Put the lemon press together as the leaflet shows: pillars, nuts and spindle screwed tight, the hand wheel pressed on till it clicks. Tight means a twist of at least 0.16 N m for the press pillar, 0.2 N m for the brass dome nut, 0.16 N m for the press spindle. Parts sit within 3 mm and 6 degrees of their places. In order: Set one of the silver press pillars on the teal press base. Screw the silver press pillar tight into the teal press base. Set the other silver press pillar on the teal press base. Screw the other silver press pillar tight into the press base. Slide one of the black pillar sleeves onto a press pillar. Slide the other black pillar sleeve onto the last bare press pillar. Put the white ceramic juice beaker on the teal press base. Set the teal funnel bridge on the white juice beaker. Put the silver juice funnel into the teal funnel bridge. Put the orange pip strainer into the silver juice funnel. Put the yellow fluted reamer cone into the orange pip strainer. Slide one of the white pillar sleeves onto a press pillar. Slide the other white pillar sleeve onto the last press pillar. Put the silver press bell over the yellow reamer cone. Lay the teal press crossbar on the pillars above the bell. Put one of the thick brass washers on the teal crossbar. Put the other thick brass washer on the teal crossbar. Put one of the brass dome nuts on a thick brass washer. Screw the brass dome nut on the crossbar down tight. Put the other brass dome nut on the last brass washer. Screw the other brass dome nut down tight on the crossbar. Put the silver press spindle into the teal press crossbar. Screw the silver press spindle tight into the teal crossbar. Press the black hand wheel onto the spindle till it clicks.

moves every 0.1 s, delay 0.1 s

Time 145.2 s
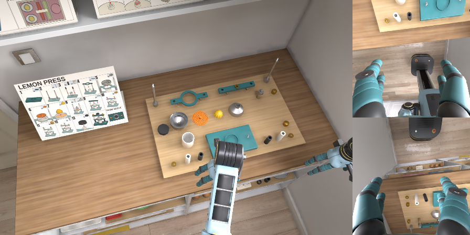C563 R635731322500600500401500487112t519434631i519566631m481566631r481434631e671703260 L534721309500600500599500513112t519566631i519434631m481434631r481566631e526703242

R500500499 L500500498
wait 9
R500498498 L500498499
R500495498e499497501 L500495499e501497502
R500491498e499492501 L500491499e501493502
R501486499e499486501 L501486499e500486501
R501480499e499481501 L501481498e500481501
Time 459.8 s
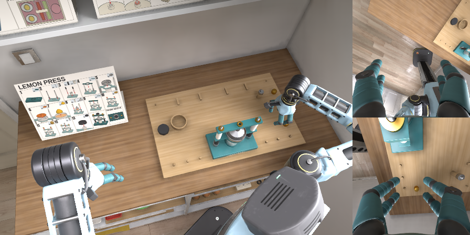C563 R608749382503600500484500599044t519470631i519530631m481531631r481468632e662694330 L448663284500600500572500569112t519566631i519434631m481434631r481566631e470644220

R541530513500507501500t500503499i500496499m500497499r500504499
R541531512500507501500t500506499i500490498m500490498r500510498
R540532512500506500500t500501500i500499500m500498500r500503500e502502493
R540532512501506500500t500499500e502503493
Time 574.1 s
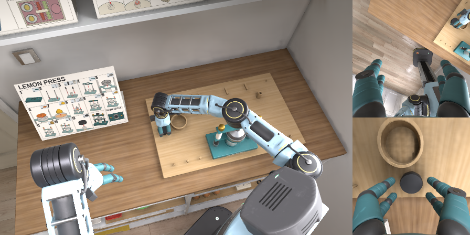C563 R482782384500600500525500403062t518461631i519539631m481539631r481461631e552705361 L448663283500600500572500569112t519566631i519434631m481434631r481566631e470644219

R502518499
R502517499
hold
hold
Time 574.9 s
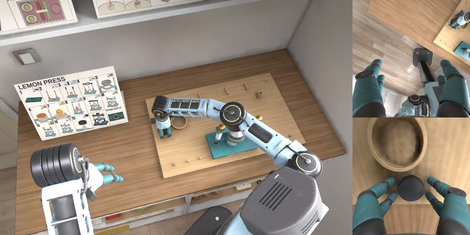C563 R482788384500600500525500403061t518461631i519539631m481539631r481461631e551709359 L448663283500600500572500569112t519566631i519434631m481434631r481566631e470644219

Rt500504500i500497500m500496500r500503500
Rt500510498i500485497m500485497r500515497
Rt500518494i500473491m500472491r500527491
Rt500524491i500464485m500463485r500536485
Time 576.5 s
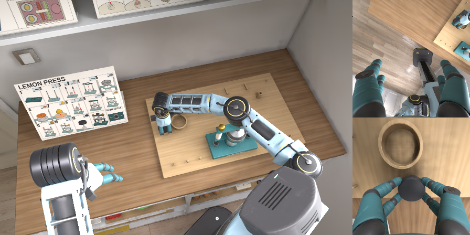C563 R484778384500600500525500403036t519474630i519527631m481528631r481474630e554704362 L447663284500600500572500569112t519566631i519434631m481434631r481566631e470644219

R544424490e553450525
R554427488e560453521
R560431487
R565436486
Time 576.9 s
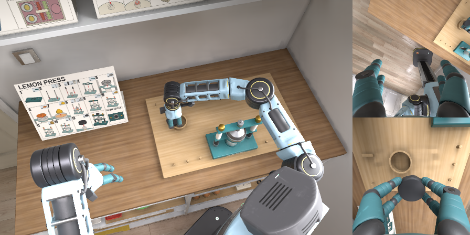C563 R496756381499600501525501403036t519474630i519527631m481528631r481474630e569688371 L448663283500600500572500569112t519566631i519434631m481434631r481566631e470644219

R569441484
R573445483
R575449483
R578453483
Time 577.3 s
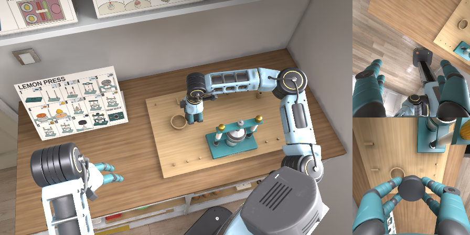C563 R517738377499600501525501403036t519474630i519527631m481528631r481474630e591679374 L448663284500600500572500569112t519566631i519434631m481434631r481566631e470644219

R580458482
R582463482
R583470481
R579483482
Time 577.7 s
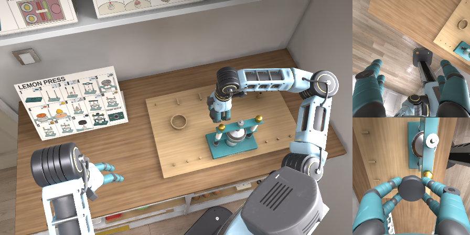C563 R541725373499600501525501403036t519474630i519527631m481528631r481474630e615679372 L448663284500600500572500569112t519566631i519434631m481434631r481566631e470644220

R570496484
R550511488i501466485m501465485r501532486
R530521492
R514519496
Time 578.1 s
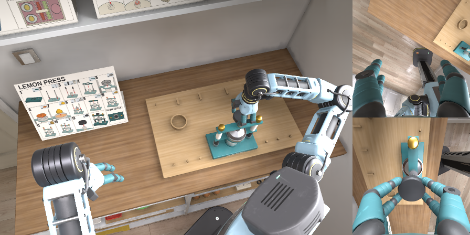C563 R561724368499600501525501403036t519474630i519527631m481528631r481474630e634689365 L448663284500600500572500569112t519566631i519434631m481434631r481566631e470644220

R505512498
Ri501466485m501465485r501532486
R501501498i501466485m501465485r501532486
Ri501466485m501465485r501532486
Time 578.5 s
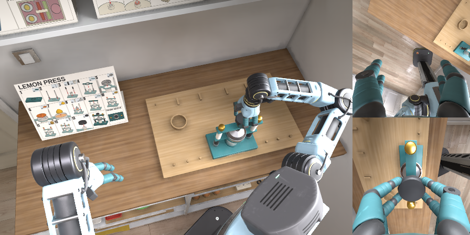C563 R563728368500600500525500403036t519474630i519527631m481528631r481474630e637692364 L448663284500600500572500569112t519566631i519434631m481434631r481566631e470644220

R501500498t499520494i501466485m501465485r501532486
Ri501466485m501465485r501532486
Ri501466485m501465485r501532486
Ri502466485m502465485r502532486
Ri502466485m502465485r502532486
Ri502466485m502465485r502532486
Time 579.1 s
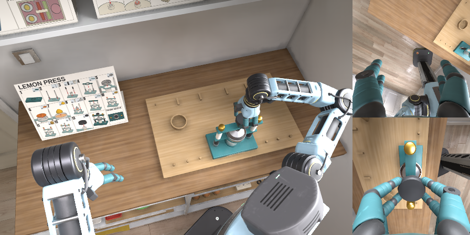C563 R564728368500600500525500403036t519474630i519527631m481528631r481474630e637692364 L448663284500600500572500569112t519566631i519434631m481434631r481566631e470644220

Ri502466485m502465485r502532486
Ri502466485m502465485r502532486
Ri502466485m502465485r502532486
Ri502466485m502465485r502532486
Ri502466485m502465485r502532486
Ri502466485m502465485r502532486
R499500499i502466485m502465485r502532486
Ri502466485m502465485r502532486
Ri502466485m502465485r502532486
R500499498i502466485m502465485r502532486
Rt499520494i502466485m502465485r502532486
Ri502466485m502465485r502532486
Ri502466485m502465485r502532486
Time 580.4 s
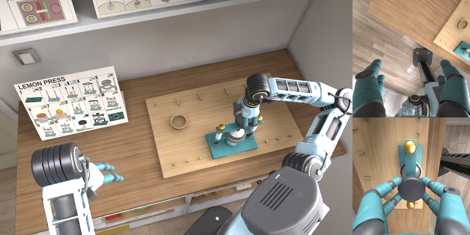C563 R563728368500600500525500403036t519474630i519527631m481528631r481474630e637692364 L448663284500600500572500569112t519566631i519434631m481434631r481566631e470644220

R501502500i502466485m502465485r502532486
R501507501i502466485m502465485r502532486
R501512501i502466485m502465485r502532486
R501515500i502466485m502465485r502532486
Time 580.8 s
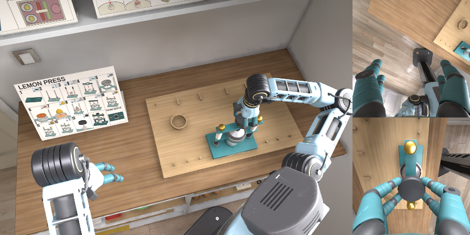C563 R563729368500600500525500403036t519474630i519527631m481528631r481474630e637692364 L448663284500600500572500569112t519566631i519434631m481434631r481566631e470644220

R501514500i502466485m502465485r502532486
R500511499i502466485m502465485r502532486
R500509499i502466485m502465485r502532486
R500507499i502466485m502465485r502532486
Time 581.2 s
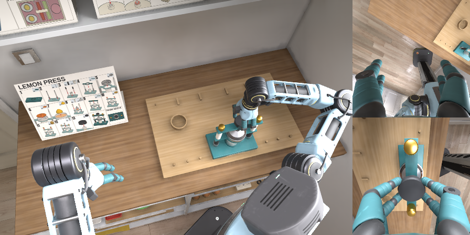C563 R563733368500600500525500403036t519474630i519527630m481528631r481474630e638694363 L448663284500600500572500569112t519566631i519434631m481434631r481566631e470644220

R500509499i502467486m502466486r502532486
R500511499i502467486m502466486r502533486
R500512499t500521492
hold
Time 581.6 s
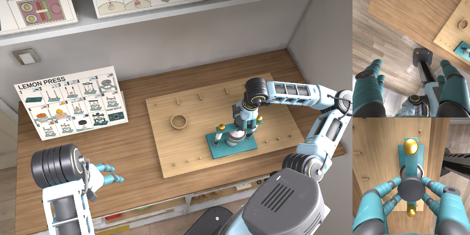C563 R563734368500600500525500403036t519474630i519526630m481528630r481474630e638694363 L448663283500600500572500569112t519566631i519434631m481434631r481566631e470644220

R500509499
R501505500
R501500500
R501496500500501500500
R500495499
